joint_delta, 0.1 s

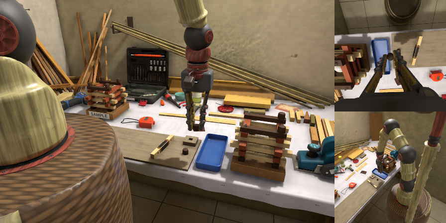R joints 44 16 40 98 0 26 -26, 389 -340 148, 0 0 -100, 32 95 0, 20. Torso joints 415. Base. Camera -325 -288 503, 92 6 -40, 5 -100 -3

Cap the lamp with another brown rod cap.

R523504464467499565483480 B500500500
